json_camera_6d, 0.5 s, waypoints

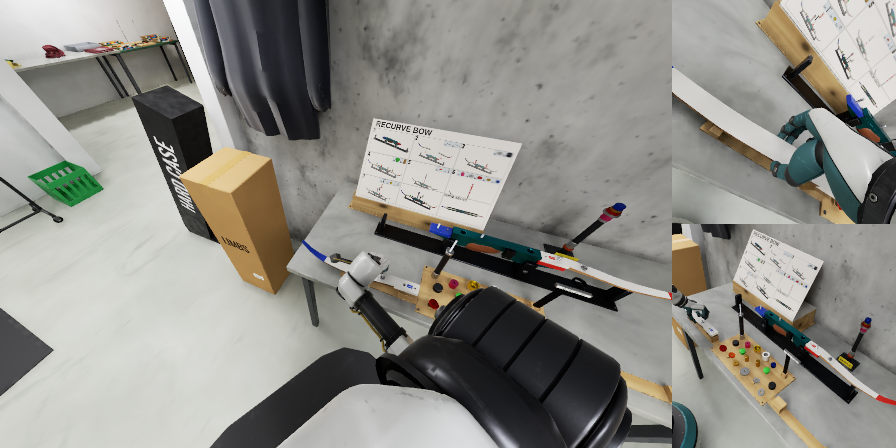R 127 182 802, 10 71 70, 40 -67 62, 33, tips 15 23 124, 24 71 125, 6 71 125, -10 40 61, -21 40 55. Base. Head -34 47. Camera 756, 0 -68 -73
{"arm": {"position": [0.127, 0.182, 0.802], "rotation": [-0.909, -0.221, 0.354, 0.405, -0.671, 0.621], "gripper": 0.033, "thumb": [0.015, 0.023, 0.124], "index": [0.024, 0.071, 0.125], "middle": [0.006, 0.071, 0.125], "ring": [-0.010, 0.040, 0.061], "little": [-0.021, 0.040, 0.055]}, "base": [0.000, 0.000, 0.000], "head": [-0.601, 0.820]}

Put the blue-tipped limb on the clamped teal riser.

{"arm": {"position": [0.168, 0.101, 0.817], "rotation": [-0.912, -0.240, 0.333, 0.404, -0.671, 0.622], "gripper": 0.018, "thumb": [0.017, 0.043, 0.119], "index": [0.022, 0.060, 0.123], "middle": [0.005, 0.061, 0.122], "ring": [-0.010, 0.041, 0.057], "little": [-0.021, 0.041, 0.052]}, "base": [0.000, 0.000, 0.000], "head": [-0.601, 0.820]}
